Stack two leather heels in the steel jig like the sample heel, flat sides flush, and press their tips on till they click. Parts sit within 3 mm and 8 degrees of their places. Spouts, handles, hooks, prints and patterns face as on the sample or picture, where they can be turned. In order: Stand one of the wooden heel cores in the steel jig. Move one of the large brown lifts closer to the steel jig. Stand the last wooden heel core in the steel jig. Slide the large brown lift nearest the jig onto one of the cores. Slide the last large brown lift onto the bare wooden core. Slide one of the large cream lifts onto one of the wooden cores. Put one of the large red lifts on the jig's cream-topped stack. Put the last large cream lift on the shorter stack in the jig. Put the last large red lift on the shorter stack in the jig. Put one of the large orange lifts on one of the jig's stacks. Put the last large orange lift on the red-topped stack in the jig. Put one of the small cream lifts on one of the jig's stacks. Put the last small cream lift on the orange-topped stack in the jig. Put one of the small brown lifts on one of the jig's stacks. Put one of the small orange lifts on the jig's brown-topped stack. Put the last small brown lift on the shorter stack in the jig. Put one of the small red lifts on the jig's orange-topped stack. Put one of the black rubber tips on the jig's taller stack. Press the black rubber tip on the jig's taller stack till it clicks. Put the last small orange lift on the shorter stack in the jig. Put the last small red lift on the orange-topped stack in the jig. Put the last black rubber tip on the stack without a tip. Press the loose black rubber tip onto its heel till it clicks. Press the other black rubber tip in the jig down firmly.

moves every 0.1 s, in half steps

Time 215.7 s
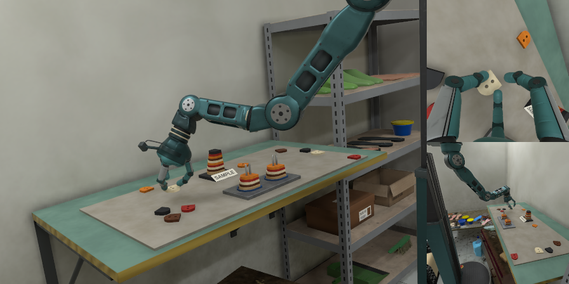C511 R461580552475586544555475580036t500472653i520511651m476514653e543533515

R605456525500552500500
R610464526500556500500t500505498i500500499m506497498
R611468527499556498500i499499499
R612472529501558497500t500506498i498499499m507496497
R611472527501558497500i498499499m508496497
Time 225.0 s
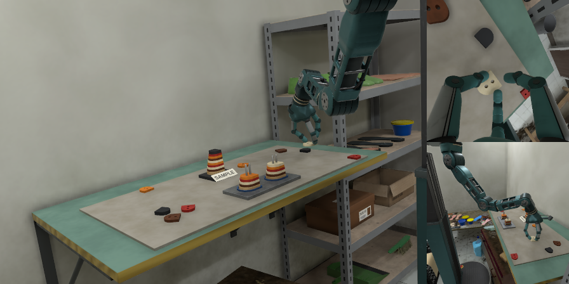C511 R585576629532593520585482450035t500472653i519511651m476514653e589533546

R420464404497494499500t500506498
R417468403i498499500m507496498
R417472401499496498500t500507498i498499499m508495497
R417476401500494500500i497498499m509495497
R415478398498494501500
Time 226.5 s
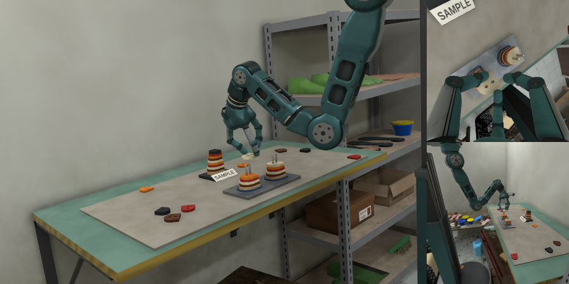C511 R522564554529593525591481463034t500472653i518510651m476514653e568547508

R479514477
R492510492
hold
R500500500
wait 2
R501502497498504501500
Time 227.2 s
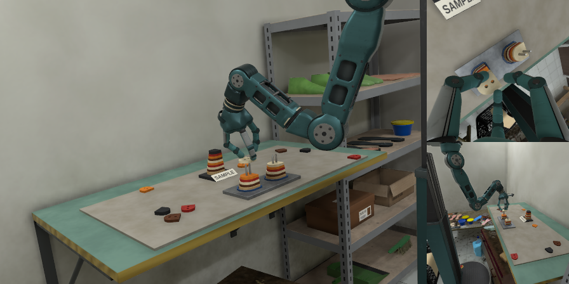C511 R521566552529593524591481463035t500472653i518511651m476514653e568547507

R503506497498506501500
R501508497498504501500
R499510498
R500514500
R500518500
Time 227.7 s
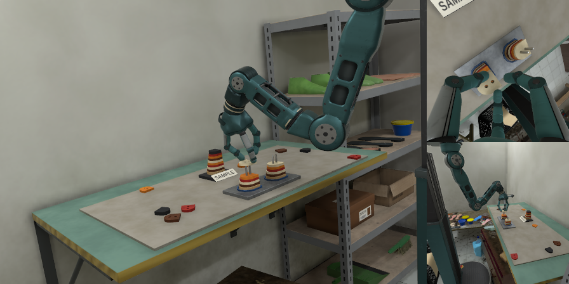C511 R521569552529593522590482461035t500472653i518511651m476514653e569547506

R502524499
R500528500
R500528500
R500528500
R500520500
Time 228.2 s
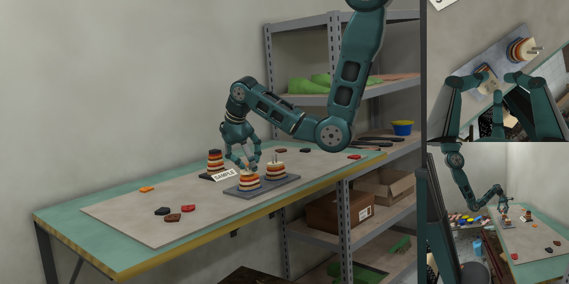C511 R521576552529593522590481461035t500472653i518511651m476514653e572548504

R500510500
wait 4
Rm507496497
Rt500506498i499499500m508495497
Ri498499499
Rt500507498i497499499m509495496
hold
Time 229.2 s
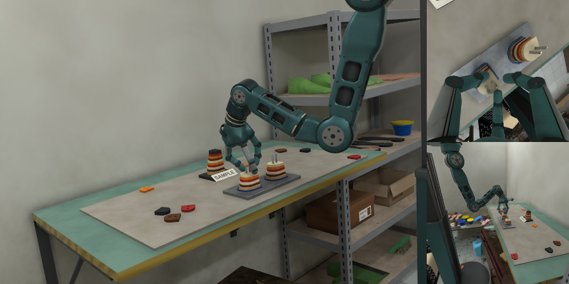C511 R521577552529593522590482461033t500472653i516509650m475514653e573548504

Rt500503499i502501501m506497498
R500500500t500497500i509505502m499501499
R500498500t500493500i514508503m494503500
R500494500t500492500i512507502m493504500
R498480501500498500500t500493500
R495466498501488502500t500498500
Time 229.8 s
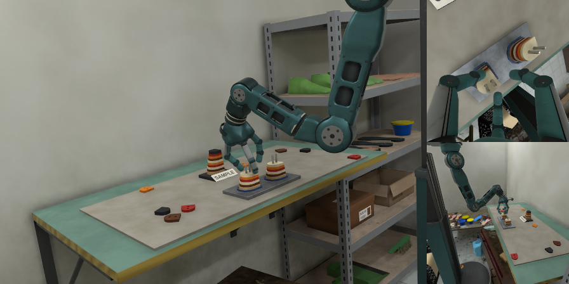C511 R521575552529593522590482461053t500465653i529517653m470517653e572548505

R483468486498462505500m499500500
R472478475496432506500
R465488472496416506500
R463494471496410506500
R460498470500410504500
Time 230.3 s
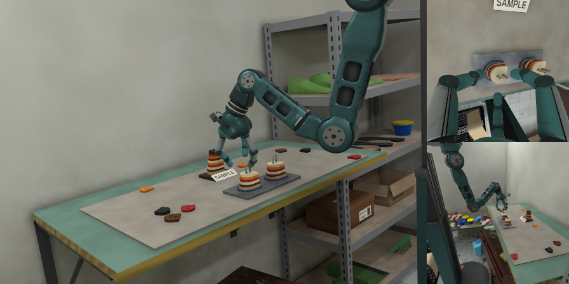C511 R513570546507595531597486519054t500465653i530518653m469518653e574549504

R460502470504410505500
R461504471508410503500
R461504471512410503500
R461502471519412504500
R460504470525414506500
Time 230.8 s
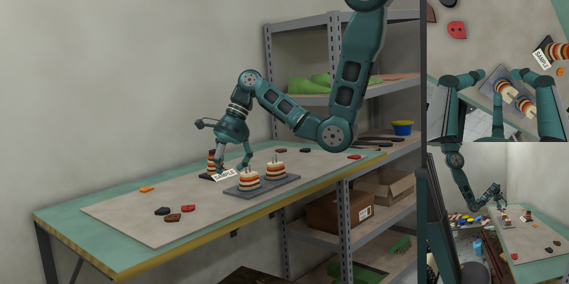C511 R501570538477591534552482583054t500465653i530518653m469518653e573549505

R461506471532416508500
R463508471539420509500
R463510471547422507500
R462508469551426506500
R460508470552428499500
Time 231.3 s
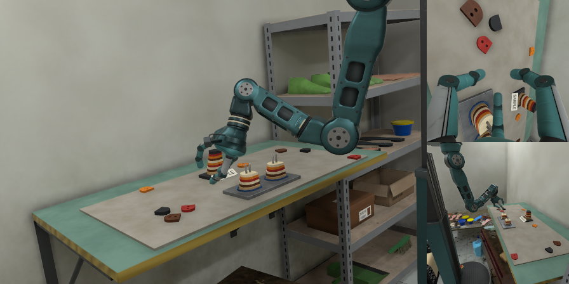C511 R490572530445575537488449585054t500465653i530518653m469518653e575549501

R458510470555430491500
R457510471558434487500
R458508470557436486500
R458508470555436480500
R458510470554436474500
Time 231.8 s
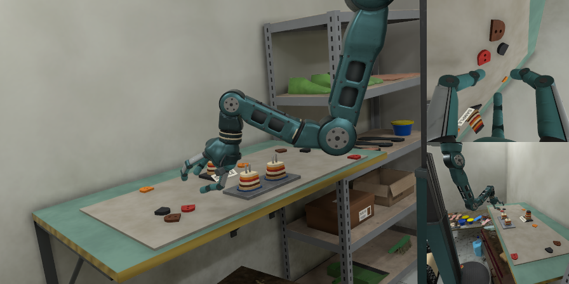C511 R479574522431564533442423528054t500465653i530518653m469518653e569548498

R459510472553436472500
R459512472550436469500
R460512474544434461500
R460512474537432455500
R461514476529430452500
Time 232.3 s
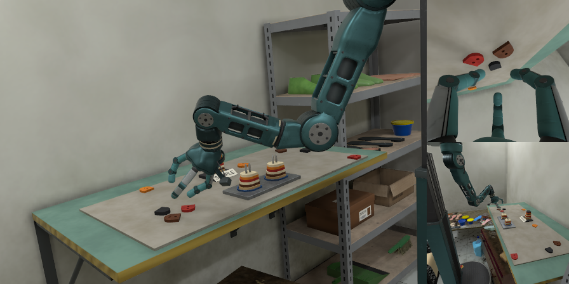C511 R469577515434572523426444463054t500465653i530518653m469518653e556543494

R462516478523430453500
R467516480514436459500
R475516483509448465500
R484516489504466474500
R491512495502484484500
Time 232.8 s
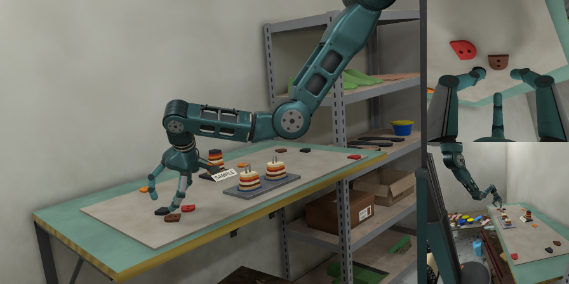C511 R461582510458591504446479419054t500465653i530518653m469518653e540534493

R497506499499494492500
R500502500
hold
hold
hold
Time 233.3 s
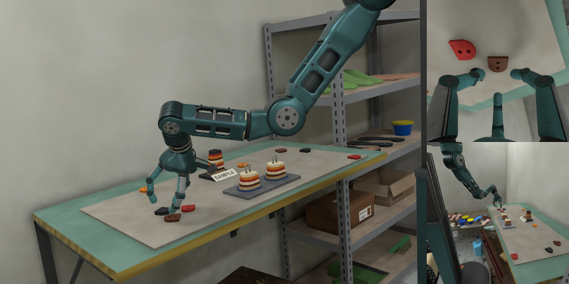C511 R461583509463593502448481416054t500465653i530518653m469518653e539532493

R502514499t500501499i498499499m502499499
R502528499t500505499i494496498m507496498
R502530499t500502500i498499500m503499500
R500522500t500501500i498499500m502499500
R500512500501498502500t500505499i494497499m506497499
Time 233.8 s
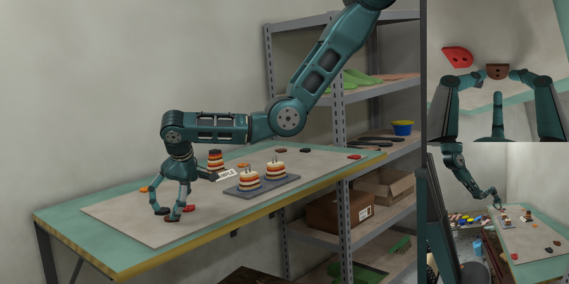C511 R461589509463593502448481416047t500467652i527516652m473516652e539533493

R501506502t500501500i499499500m502499500
R500502500500500500500i501501501m499501501
Rt500498501
R500500500
Rm499501500
Rt500502500i497498500m503498500
R500502500t500508500i492496500m508495500
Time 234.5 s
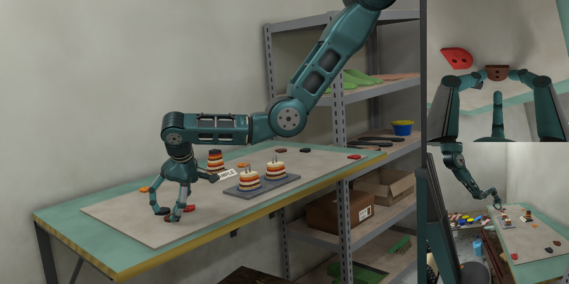C511 R461590509463593502449481416046t500469652i527516653m473516653e539533493

R500504500t500507500i495497499m505497499
Rt500504499i494497498m506497498
Rt500506498i491495497m508496497
Ri491495497
hold
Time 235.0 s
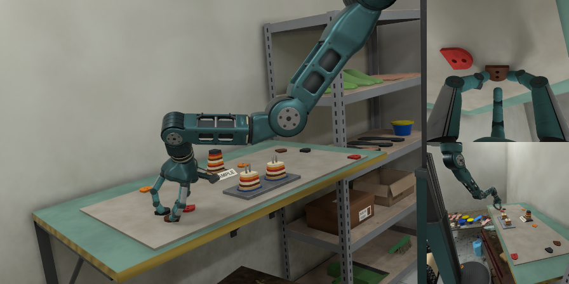C511 R461590509462593502449481416032t500473652i524514653m484510651e539533493

Rm502499499
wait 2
R501500502
R503486503
R510466507500496500500t500505498i492496497m499501500
R532450523500488500500t500504499i494497498m497502501
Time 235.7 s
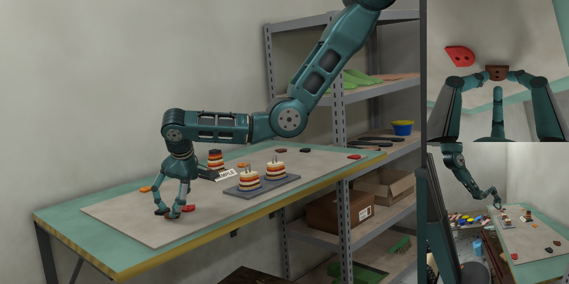C511 R462587510463593502450481416030t500473653i523513653m485508650e540534494

R558442542500478500500
R577444555500470500500
R587450562500466500500
R591456567500466500500t500505498
R591462567500466500500i493496497m501499500
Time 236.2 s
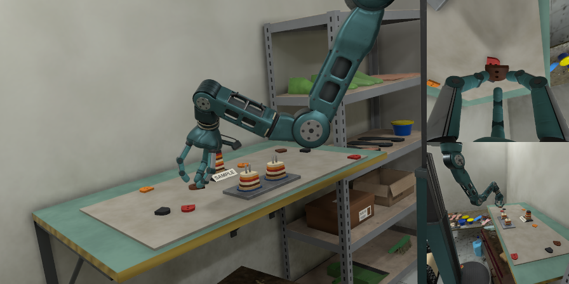C511 R481573524463593492473481406032t500473653i523513653m483510650e557543500

R592466569500464500500t500506498
R592470569502462499500t500507498i492495497m502499499
R594474568502462499500m502499499
R593480566500464500500
R581488560500468500500
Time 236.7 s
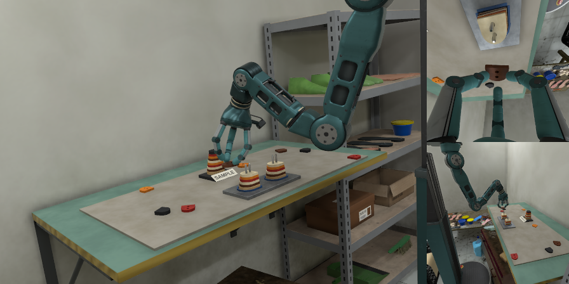C511 R506565541467592480506481402031t500473653i523513653m485509650e571548507

R566496549502474499500
R542506531501484497500
R524512515501492497500t500506498i493496497m499500501
R510510507t500504498i495497498m497502501
hold
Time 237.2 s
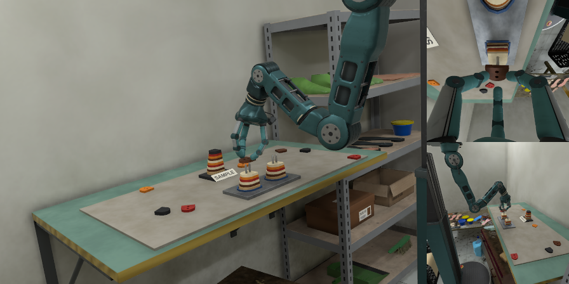C511 R517566549471593476519481404031t500473653i523513653m484509650e576548509

R500500500500500500500
hold
hold
R504502498500496504500
R505504498501494506500
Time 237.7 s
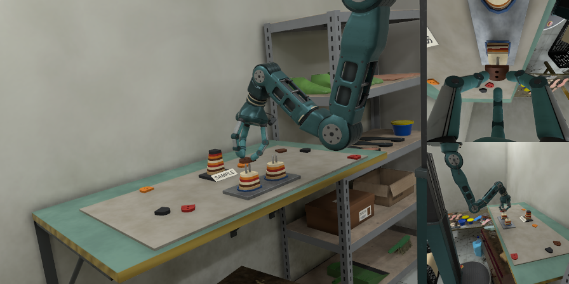C511 R517566549470592476521482404033t500473652i523513653m482510651e576549509

R504508498
R502512499501498502500
R500514500
R500518500
R500528500
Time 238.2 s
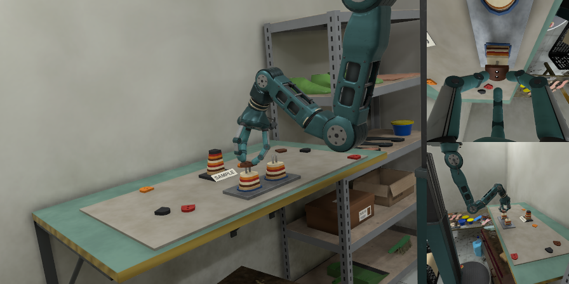C511 R517570549469592476523482404033t500473652i523513653m482510651e579549507

R500536500
R500526500
R500512500
R500504500
hold
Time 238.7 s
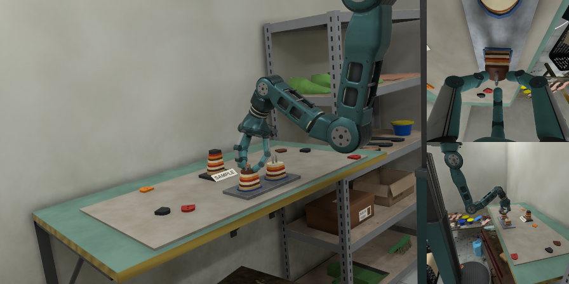C511 R517575549469592476523482404033t500473652i523513653m482510651e581550505

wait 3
R500500500t500503499i496498498m499500500
R500498500t500499499i501500499m494503501
R500496500t500494500i506503500m489506502
R500492500t500492500i508505500m488507502
R498480501
R486464504504498498500
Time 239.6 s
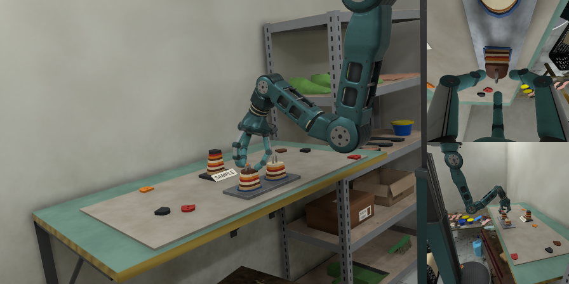C511 R517573549469592476523482404051t500465652i529517652m471517653e580550506

R453454517514494498500
R417456530524488496500
R393472539531484495500
R381488542535484495500
R380502540537484499500
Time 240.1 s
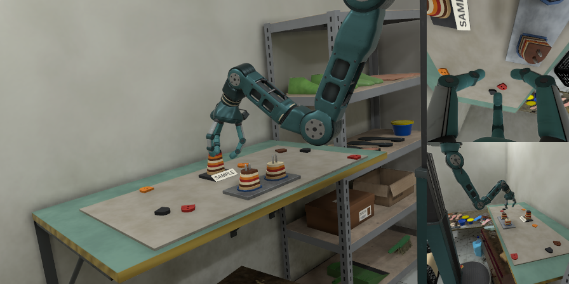C511 R496564557474596493533502406055t500464652i531518652m469518653e563544513

R386508540536484502500
R402512535531486501500
R419514530527488501500
R444512521519492503500
R466508513512494503500
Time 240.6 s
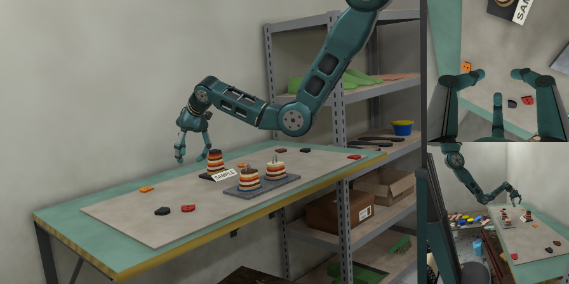C511 R473567565474596514544524413055t500464652i531518652m469518653e551537514

R485506507
R496502502
hold
hold
hold
R501500502
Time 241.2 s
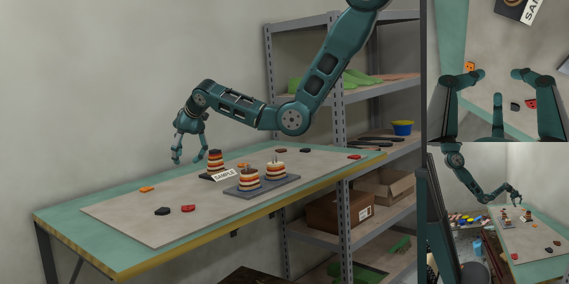C511 R470568567473595517545528415055t500464652i531518652m469518653e550537514

Re498508501
R500498500e496514502
Re495518502
Re493520503
Re493524503
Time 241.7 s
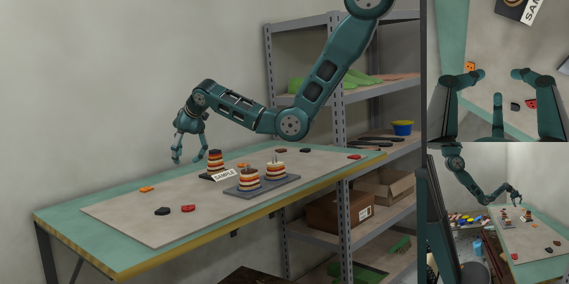C511 R470567567473595517545528415055t500464652i531518652m469518653e549541515

Re491526504
Re489528505
Re487530506
Re485530507
Re485530507
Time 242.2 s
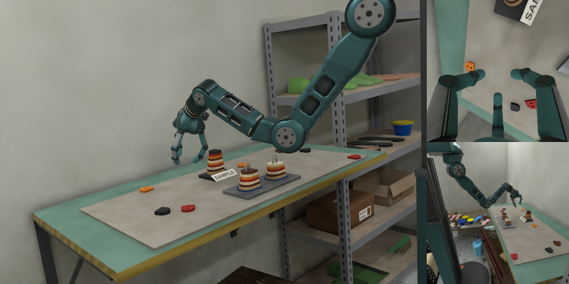C511 R470568567473595517545528415055t500464652i531518652m469518653e546548516

Re484528507
Re484528507
Re484528507
Re484526507
Re484524507
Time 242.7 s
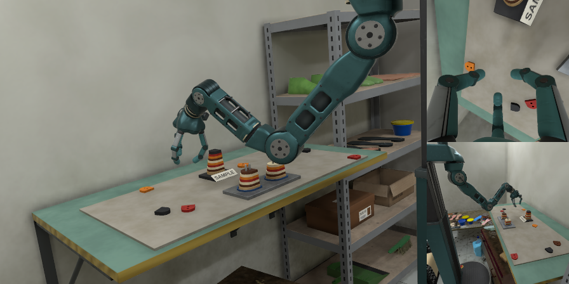C511 R470567567473595517545528415055t500464652i531518652m469518653e542556518

Re484522507
Re487520506
R500500500e489516505
Re491514504
hold
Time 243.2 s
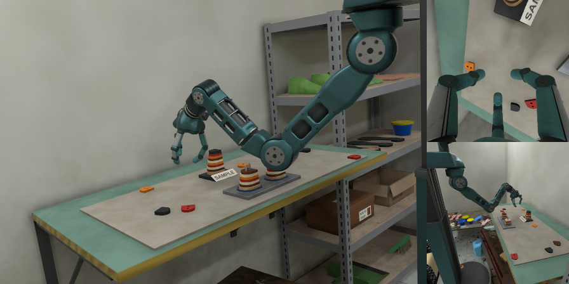C511 R470568567473595517545528415055t500464652i531518652m469518653e538561520

R500500500e496506502
hold
hold
hold
hold
R484508507504498500500
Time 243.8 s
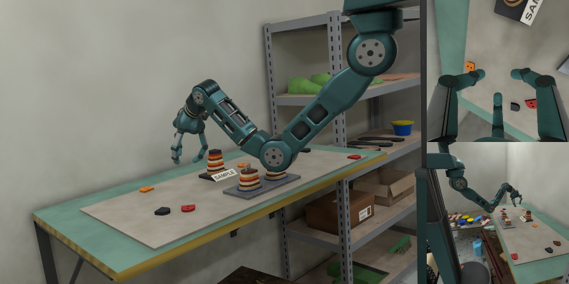C511 R470567567473595517545528415055t500464652i531518652m469518653e538561520

R461514515512496501500
R428520525521490504500
R404528534531486506500
R391536540535484509500
R391542540535484509500
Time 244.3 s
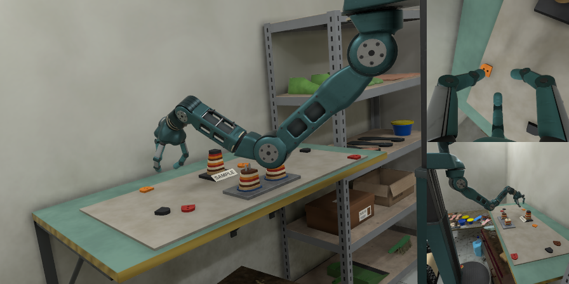C511 R450574575468589533551545427055t500464652i531518652m469518653e533557519

R406542535528486509500
R428540525522488510500
R455532516514492507500
R477524508509496505500
R493512503
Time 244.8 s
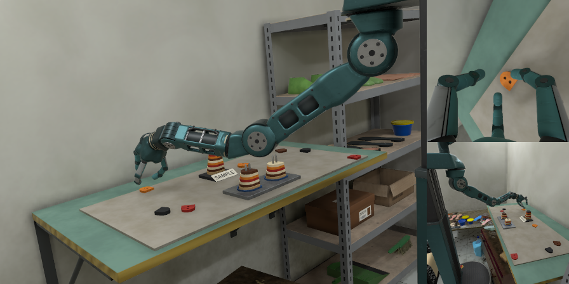C511 R433583581460580544554560441055t500464652i531518652m469518653e527550520

hold
R500500500
hold
hold
hold
R500514500500498500500i499500500m501499500
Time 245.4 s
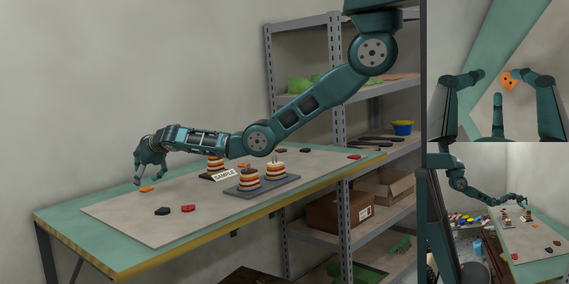C511 R433583581459580545554560441055t500464652i531518652m469518653e527550520

R500526500t500504499i495497499m506497498
R501528502499498498500t500502500i498499500m502499500
R500520500i498499500m503499500
R500512500t500504499i494497498m506497498
R500506500t500501500i499500500m501499500
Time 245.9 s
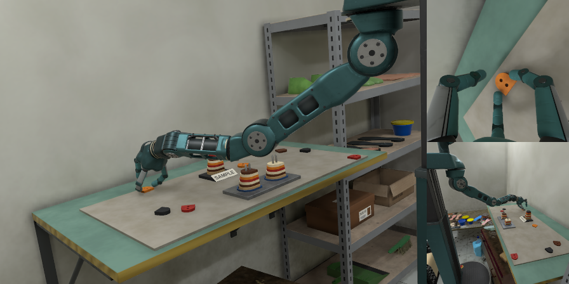C511 R433589581459580544555560442047t500467652i528516652m473515652e527550520

R500502500t500504499i495497499m504497499
Rt500499501i502501501m497502501
Ri502501501
hold
Rt500502500i499499500m502499500
R502502499t500508500i493496500m507496500
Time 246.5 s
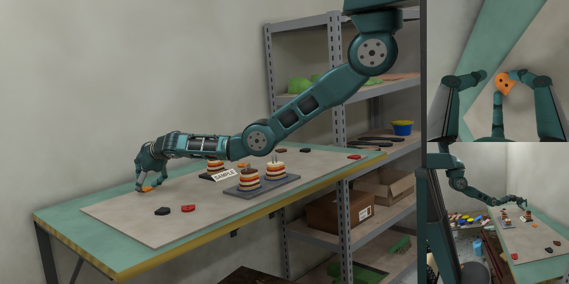C511 R433589581459580544555560442046t500468652i527516652m473516652e527549520

R500504500t500512500i490494500m510495500
R500504500t500503499i496498499m503498499
Rt500502498i494497497m506497497
hold
hold
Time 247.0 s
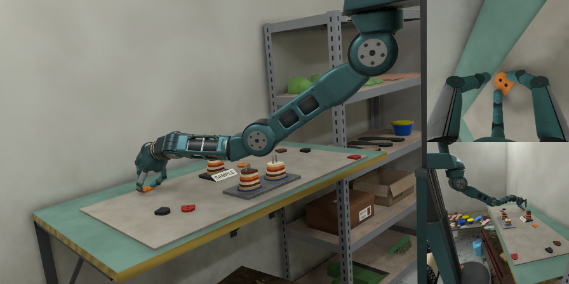C511 R433589581459580544555560442036t500476651i524514652m476514652e527549520

hold
hold
hold
R500502500
R500500500
R500498500
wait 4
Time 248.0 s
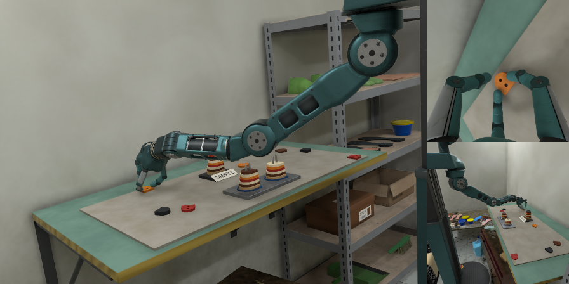C511 R433589581459580544555560442036t500477651i524514652m476514652e527549520

hold
hold
R500498500
R500490500e502494499
R500476500e502480499
R500460500e502468499
